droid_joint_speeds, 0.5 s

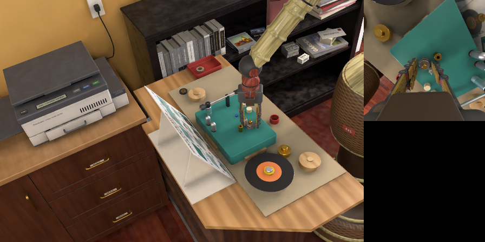R joints 23 17 33 90 0 39 -70, 550 -224 89, 0 0 -100, 73 -68 0, 43. Torso joints 269. Camera 1277 581 1207, -33 -63 -71, -81 57 -13

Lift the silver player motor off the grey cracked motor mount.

[0.00, 0.00, 0.00, 0.00, 0.00, 0.01, 0.00, 0.84, 0.000]
